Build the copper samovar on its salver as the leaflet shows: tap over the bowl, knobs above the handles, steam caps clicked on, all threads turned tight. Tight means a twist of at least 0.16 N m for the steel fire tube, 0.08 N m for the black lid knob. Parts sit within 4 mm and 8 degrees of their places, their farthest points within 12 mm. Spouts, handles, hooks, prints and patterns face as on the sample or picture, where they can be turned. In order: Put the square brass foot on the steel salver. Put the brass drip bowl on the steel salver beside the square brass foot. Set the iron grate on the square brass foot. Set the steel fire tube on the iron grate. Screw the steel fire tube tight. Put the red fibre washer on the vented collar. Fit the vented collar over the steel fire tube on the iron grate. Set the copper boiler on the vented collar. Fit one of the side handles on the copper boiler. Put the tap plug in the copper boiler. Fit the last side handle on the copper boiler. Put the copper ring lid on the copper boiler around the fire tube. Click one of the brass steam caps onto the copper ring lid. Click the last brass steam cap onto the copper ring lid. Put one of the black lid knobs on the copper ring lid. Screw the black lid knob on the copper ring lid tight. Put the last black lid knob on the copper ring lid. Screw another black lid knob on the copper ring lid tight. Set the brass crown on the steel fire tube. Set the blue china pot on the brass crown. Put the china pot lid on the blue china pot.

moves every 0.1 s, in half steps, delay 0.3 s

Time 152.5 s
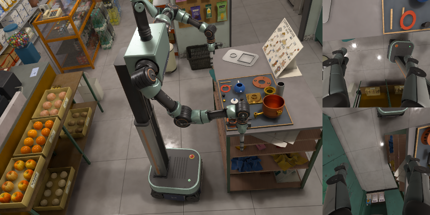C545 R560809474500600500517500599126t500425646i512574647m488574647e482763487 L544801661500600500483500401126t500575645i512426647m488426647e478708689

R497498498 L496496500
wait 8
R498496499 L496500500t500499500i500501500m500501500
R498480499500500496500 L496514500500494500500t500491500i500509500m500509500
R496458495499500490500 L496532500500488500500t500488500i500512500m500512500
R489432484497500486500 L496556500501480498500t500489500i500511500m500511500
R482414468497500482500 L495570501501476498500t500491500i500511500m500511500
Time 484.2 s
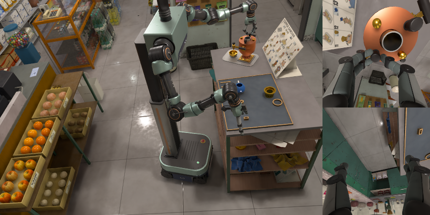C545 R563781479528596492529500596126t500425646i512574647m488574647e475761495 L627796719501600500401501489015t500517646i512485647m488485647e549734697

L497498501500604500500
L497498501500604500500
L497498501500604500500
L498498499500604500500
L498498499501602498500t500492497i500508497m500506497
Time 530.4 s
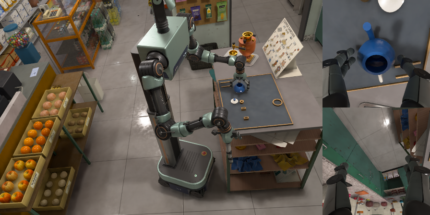C545 R544781439527596488540500591126t500425646i512574647m488574647e459761466 L586840611500600500405500530099t500559646i512442647m488442647e513770641

L500498500
hold
hold
L499498502
hold
hold
Lt500494500i500504500m500504500
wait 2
Li500504500m500504500
Li500504500m500504500
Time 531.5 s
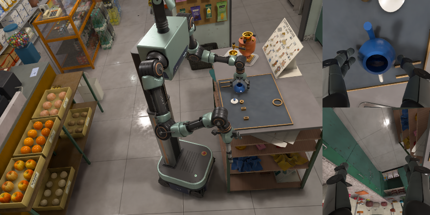C545 R544781439527596488540500591126t500425646i512574647m488574647e459761466 L586840611500600500405500530098t500558646i512443647m488443647e513770641

Lt500499500i500504500m500504500
Lt500498500i500504500m500504500
Lt500497500i500504500m500504500
Lt500497500i500504500m500504500
Lt500497500i500504500m500504500
Lt500497500i500504500m500504500
Lt500497500i500505500m500505500
Lt500497500m500505500
Lt500501500i500500499m500500499
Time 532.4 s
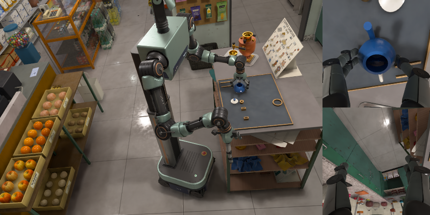C545 R544781439527596488540500591126t500425646i512574647m488574647e459761466 L586840611500600500405500530079t500550646i512454647m488454647e513770641

Lt500495500i500503500m500503500
Lt500489500i500507500m500507500
Lt500485499i500511500m500510500
hold
Lt500485499i500512499m500512499
hold
Lt500486499
Li500512499
hold
L497488501
L498472503500498500500
L503452511500488500500
L509436524500472500500
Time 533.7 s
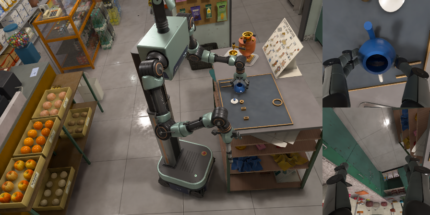C545 R544781439527596488540500591126t500425646i512574647m488574647e459761466 L586840611500600500405500530074t500547646i512456647m488456647e513770641

L516428540499460502500
L522432553499452502500
L525438562499448502500
L527442568502446501500
L527446568502446501500
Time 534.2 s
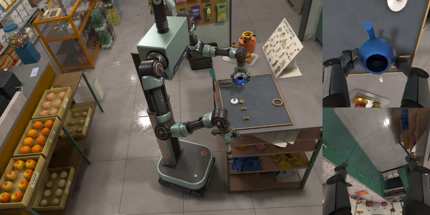C545 R544781439527596488540500591126t500425646i512574647m488574647e459761466 L589826617499600500400499509074t500547646i512456647m488456647e516766650

L528446569502446501500
L528446569502448501500
L529446571502446501500
L528448573502446501500
L529448571502448501500
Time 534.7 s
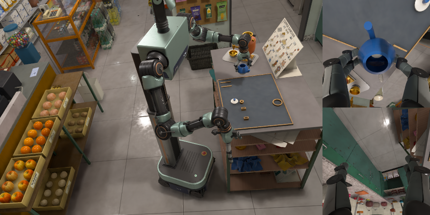C545 R544781439527596488540500591126t500425646i512574647m488574647e459761466 L596811635498600501408498461074t500547646i512456647m488456647e525751669

L531446573502448501500
L530448570502448501500
L528446569503446499500
L528446569503446499500
L527448570503448499500
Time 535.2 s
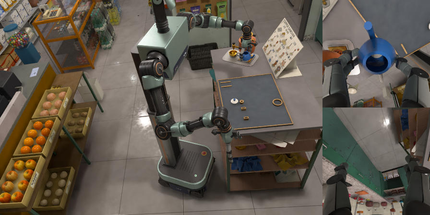C545 R544781439527596488540500591126t500425646i512574647m488574647e459761466 L604798654496600500437498423074t500547646i512456647m488456647e532732682

L526448572503448499500
L525450571504448500500
L523450570503448499500
L520456571503448499500
L520460575504448498500
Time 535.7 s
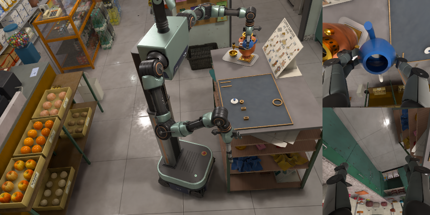C545 R544781439527596488540500591126t500425646i512574647m488574647e459761466 L612785673496600501481500402074t500547646i512456647m488456647e536717686

L514470577502446497500
L512480577502448497500
L507492577502450497500
L503504568501452494500
L502510555503460495500
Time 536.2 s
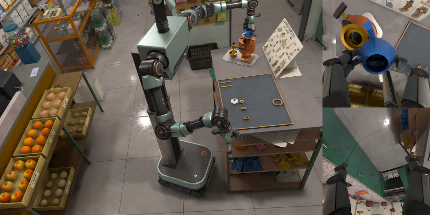C545 R544781439527596488540500591126t500425646i512574647m488574647e459761466 L618776693497600500529501404074t500547646i512456647m488456647e540715685

L500512538502470497500
L499508518501482498500
L497502505
L497498501501498498500
L496496500
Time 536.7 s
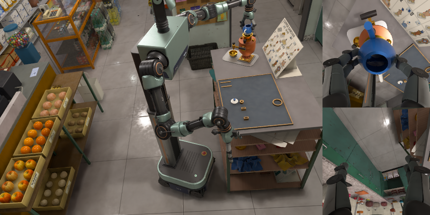C545 R544781439527596488540500591126t500425646i512574647m488574647e459761466 L620778708500600500561500421074t500547646i512456647m488456647e545717681

hold
L496496500500500500500
L497496498
hold
hold
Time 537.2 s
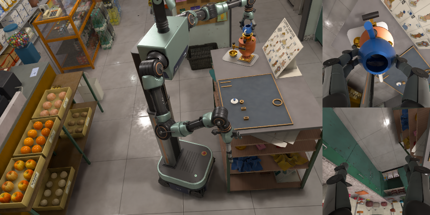C545 R544781439527596488540500591126t500425646i512574647m488574647e459760466 L620779709500600500563500422074t500547646i512456647m488456647e545717681

hold
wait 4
L493494496
hold
hold
hold
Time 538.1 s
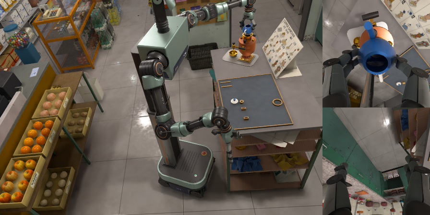C545 R544781439527596488540500591126t500425646i512574647m488574647e459761466 L620779709500600500563500422074t500547646i512456647m488456647e545717681

L493504496
L492510493
L493512496
L495510497
L497508498
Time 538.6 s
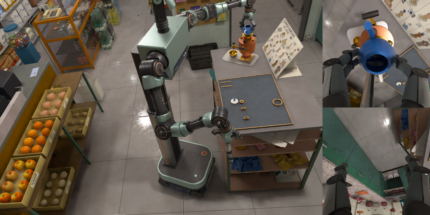C545 R544781439527596488540500591126t500425646i512574647m488574647e459761466 L619780708500600500563500422074t500547646i512456647m488456647e544717681

L497506498
hold
L496500500
hold
hold
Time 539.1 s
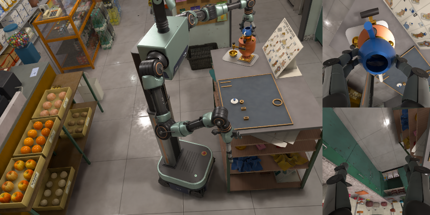C545 R544781439527596488540500591126t500425646i512574647m488574647e459761466 L619783708500600500563500422074t500547646i512456647m488456647e544719681

hold
Lt500489499i500509499m500509499
L497496498t500496500i500503500m500503500
Lt500501500i500499500m500499500
Lt500502500i500498500m500498500
Lt500503500i500497500m500497500
Lt500504500i500496500m500496500
Lt500507500i500492500m500491500
Lt500505500m500493500
hold
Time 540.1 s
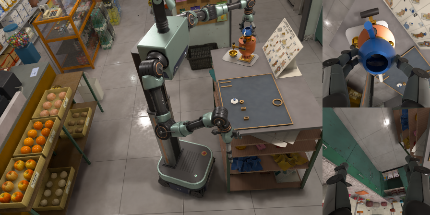C545 R544781439527596488540500591126t500425646i512574647m488574647e459761466 L619783708500600500563500422079t500550645i512454647m488454647e544719680

hold
L495486497
L495472497
L496458500
L496450500
L496454500
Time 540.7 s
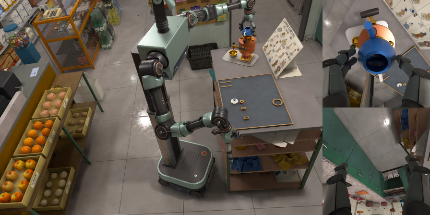C545 R544781439527596488540500591126t500425646i512574647m488574647e459761466 L619783708500600500563500422092t500555646i512446647m488447647e544719681

L496466500
L497482498
L497492498
hold
hold
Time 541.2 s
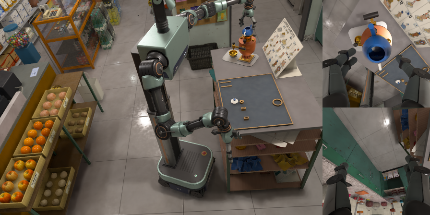C545 R544781439527596488540500591126t500425646i512574647m488574647e459761466 L619773708500600500563500422092t500555646i512446647m488447647e543713683

L494492480501500503500t500492500i500504500m500504500
L491486457501502505500t500485500i500512500m500512500
L485486428503506511500
L480492401503510511500t500492500i500512500m500512500
L471508389503510511500i500512500m500512500
